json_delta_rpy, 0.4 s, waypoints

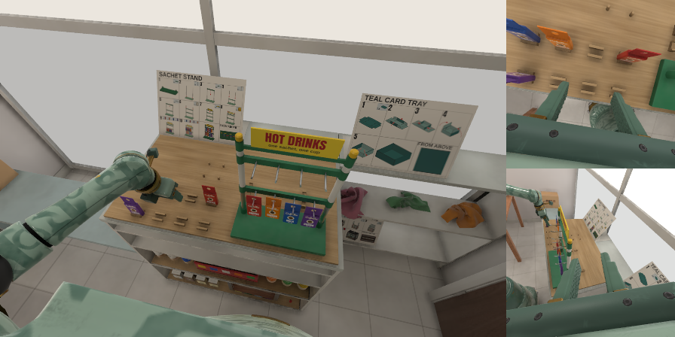R 460 -383 585, 38 84 -40, 90 -22 39, 31. L 424 359 168, 30 -1 -95, -2 -100 1, 64. Base. Head 12 50. Camera 90 16 774, 63 13 -77, 21 -98 0

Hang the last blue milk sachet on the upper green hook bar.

{"left": {"position": {"x": 44.4, "y": 157.5, "z": -33.9}, "rotation": {"roll": -0.3, "pitch": -15.4, "yaw": 0.8}}, "base": {"forward": -0.1, "left": 0.0, "turn_left": 0.0}}
